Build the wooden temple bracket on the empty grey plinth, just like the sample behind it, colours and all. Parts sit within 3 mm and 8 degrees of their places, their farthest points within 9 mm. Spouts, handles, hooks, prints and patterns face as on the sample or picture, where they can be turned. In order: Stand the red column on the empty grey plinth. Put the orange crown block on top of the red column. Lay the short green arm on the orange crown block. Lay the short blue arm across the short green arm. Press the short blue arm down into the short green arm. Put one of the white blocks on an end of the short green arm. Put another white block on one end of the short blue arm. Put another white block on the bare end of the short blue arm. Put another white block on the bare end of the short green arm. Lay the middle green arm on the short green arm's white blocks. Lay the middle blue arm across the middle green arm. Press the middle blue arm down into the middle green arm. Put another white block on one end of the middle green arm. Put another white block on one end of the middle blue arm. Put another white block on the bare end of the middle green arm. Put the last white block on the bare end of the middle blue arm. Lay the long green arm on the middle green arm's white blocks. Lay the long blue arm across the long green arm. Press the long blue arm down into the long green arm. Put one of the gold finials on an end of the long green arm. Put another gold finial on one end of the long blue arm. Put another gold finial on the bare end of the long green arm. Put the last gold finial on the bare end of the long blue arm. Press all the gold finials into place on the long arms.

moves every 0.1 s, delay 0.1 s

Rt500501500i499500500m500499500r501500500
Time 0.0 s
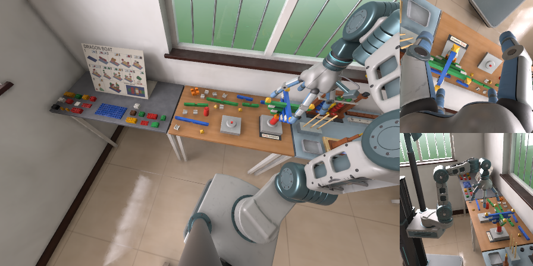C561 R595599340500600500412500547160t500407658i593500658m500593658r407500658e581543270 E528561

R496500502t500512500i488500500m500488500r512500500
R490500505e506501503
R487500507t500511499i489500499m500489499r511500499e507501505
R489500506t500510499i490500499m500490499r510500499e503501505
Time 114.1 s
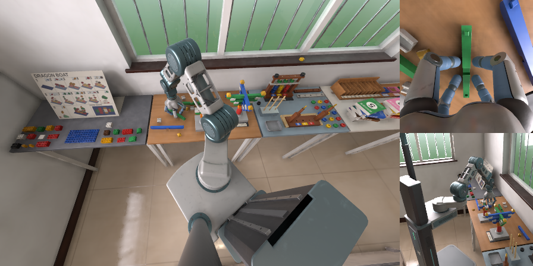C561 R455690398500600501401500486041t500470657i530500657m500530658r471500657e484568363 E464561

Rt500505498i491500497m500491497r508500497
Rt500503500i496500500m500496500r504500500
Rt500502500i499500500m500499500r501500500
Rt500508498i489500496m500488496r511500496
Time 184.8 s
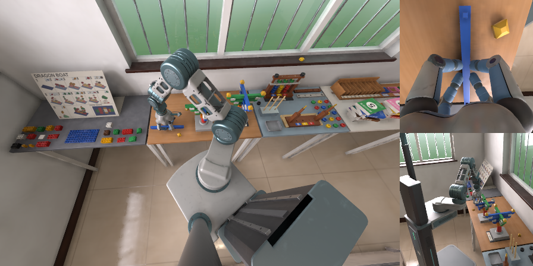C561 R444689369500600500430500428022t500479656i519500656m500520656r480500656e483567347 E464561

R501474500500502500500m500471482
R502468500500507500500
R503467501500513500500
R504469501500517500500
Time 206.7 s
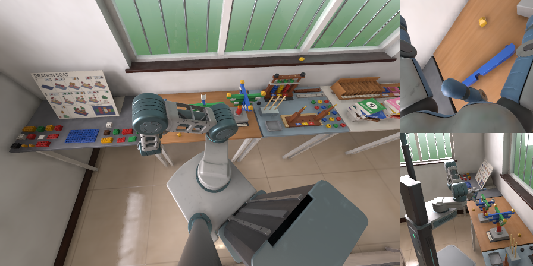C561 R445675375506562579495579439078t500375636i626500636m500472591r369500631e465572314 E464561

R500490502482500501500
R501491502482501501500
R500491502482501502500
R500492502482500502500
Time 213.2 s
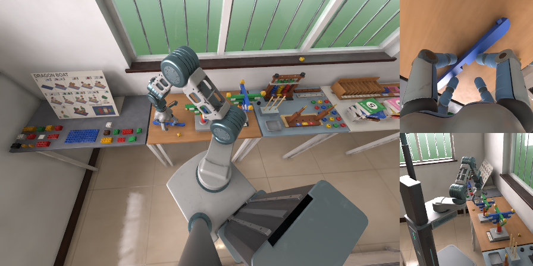C561 R444687372500600500493500400059t500461658i539500657m500540657r461500657e482566348 E464561

R500503495
R500502495
R500501495r499500501
R500500495i501500500
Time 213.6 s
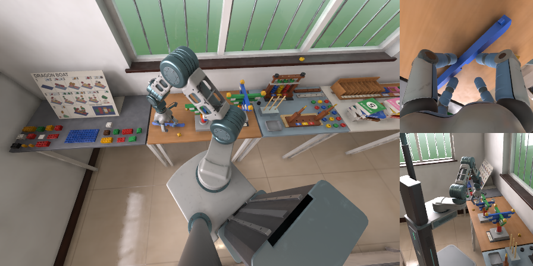C561 R444688370501600500493500400060t500461658i540500658m500540657r459500658e482566347 E464561

R500499495r501500500
R499499495i500500499r501500499
R499499495
R499499496
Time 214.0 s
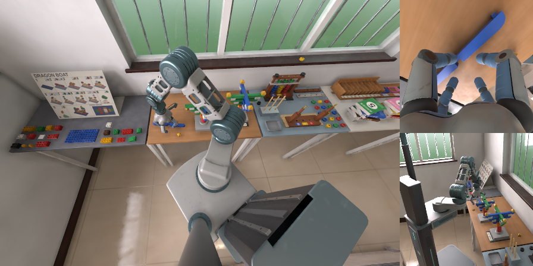C561 R444688368501600500493500400060t500461658i540500657m500540657r460500658e482565346 E464561

R500498497
R500494498
R500490500
R500487503
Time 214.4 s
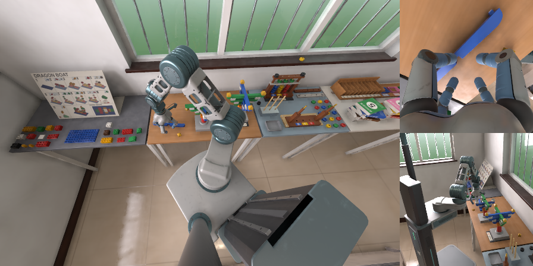C561 R443685367501600500493500400060t500461658i540500657m500540657r460500657e483564345 E464561

R501485506
R501485509
R501486511
R500490509
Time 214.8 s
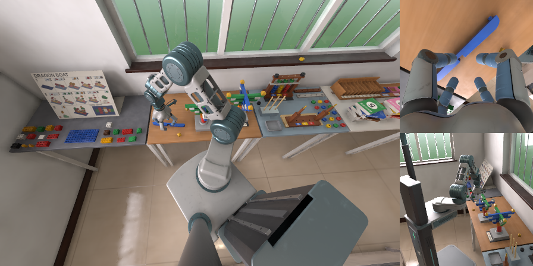C561 R444679371501600500493500400060t500461658i540500657m500540657r460500657e486561345 E464561

R500495506
R500498503
hold
hold
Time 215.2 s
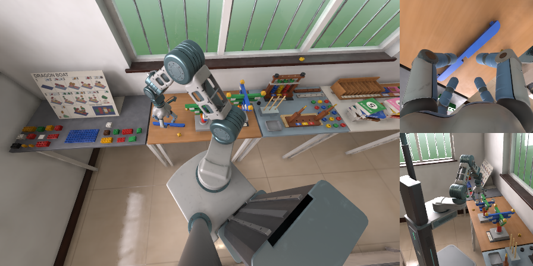C561 R444678372501600500493500400060t500461658i540500657m500540657r460500657e487561346 E464561

hold
R500507501
R500514502
R500518502501500501500
R500517502
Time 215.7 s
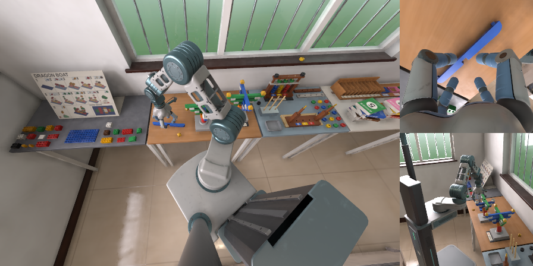C561 R444681373501600500493500400060t500461658i540500657m500540657r460500657e485563347 E464561

R501514501
R500510501
R500507500
R500504500
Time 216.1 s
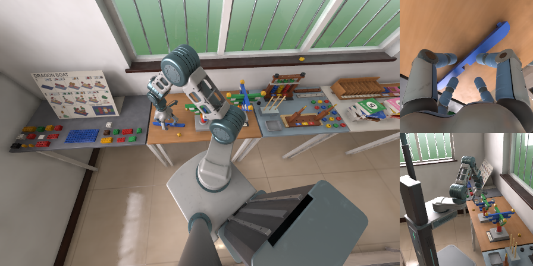C561 R444687373500600501493501400060t500461658i540500657m500540657r460500657e483565348 E464561

R500503500
R500504500
R500503499i499500501
R500503498
R500503496r500500501
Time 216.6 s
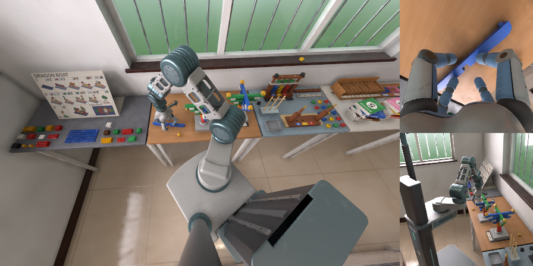C561 R444687373500600501493501400060t500461658i540500657m500540657r460500657e482566349 E464561

R500503495
R500503495
R500503496
R500503497499500500500i501500501
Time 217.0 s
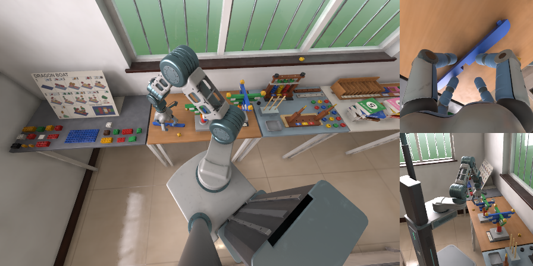C561 R444687372500600501493501400060t500461658i538500657m500540657r461500657e482565348 E464561

hold
hold
Ri502500501
Rr498500501
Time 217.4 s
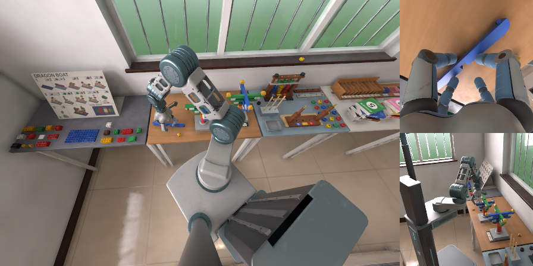C561 R444687372500600501493501400060t500461658i538500657m500540657r461500657e482565348 E464561

R500502499
R500500499
R500499499
R500497500i502500501r498500500
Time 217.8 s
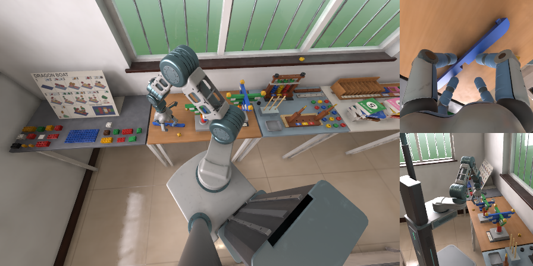C561 R444687371500600501493501400060t500461658i539500658m500540657r461500658e482565348 E464561

R501496502496500500500i501500500
R501498506490500501500i500500499r500500499
R501500509486500501500
R500501509485500501500r501500500
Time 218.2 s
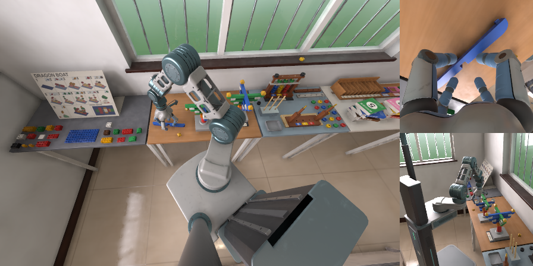C561 R444686373499599489493489401060t500461658i540500658m500540657r460500657e484567353 E464561

R500500508485500501500
R501500508486500501500
R501501506490500501500
hold
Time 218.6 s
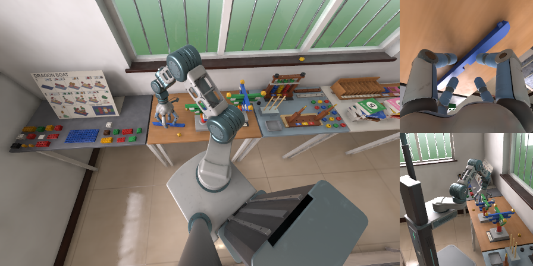C561 R444686375498595470493470405060t500461658i540500657m500540657r460500658e484573363 E464561

hold
hold
hold
Rm500495502
hold
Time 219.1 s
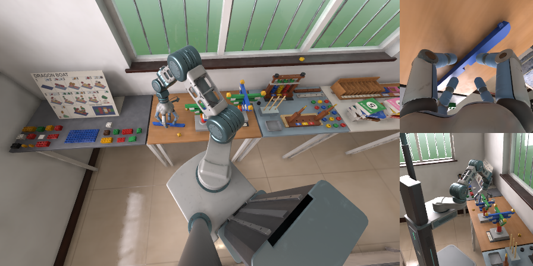C561 R444686375498595470494470405059t500461658i540500657m500539658r460500658e484573363 E464561

Rm500495501
Rm500495501
Rm500495501
Rm500495501
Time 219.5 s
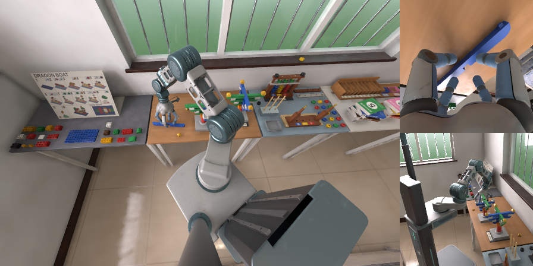C561 R444686375498595470493470405053t500461658i540500657m500533659r460500658e484573363 E464561

Rm500494501
Rm500493500
Rm500492499
Rm500491498
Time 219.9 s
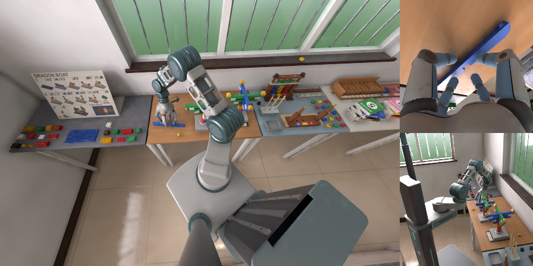C561 R444686375498595470493470405045t500461658i540500657m500525660r460500658e484573363 E464561

Rm500491498
Rm500491498
Rm500494500
Rm500491497
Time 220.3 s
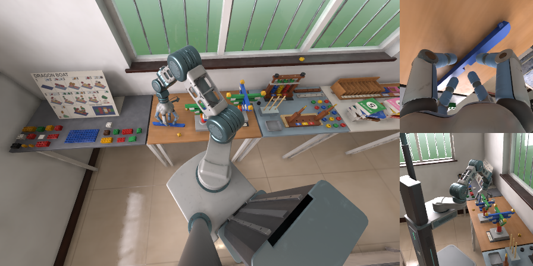C561 R444686375498595470493470405036t500461658i540500657m500516658r460500658e484573363 E464561

Rm500490496
Rm500490495
Rm500493497
hold
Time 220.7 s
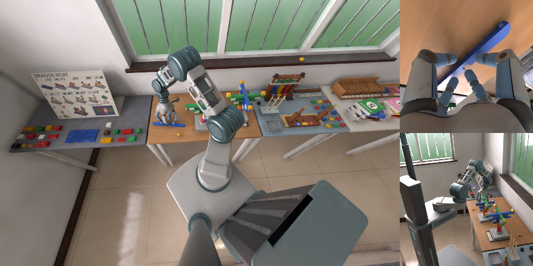C561 R444686375498595470493470405025t500461658i540500657m500505654r460500658e484573363 E464561

hold
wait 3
R500501500
R500503499
R500504499
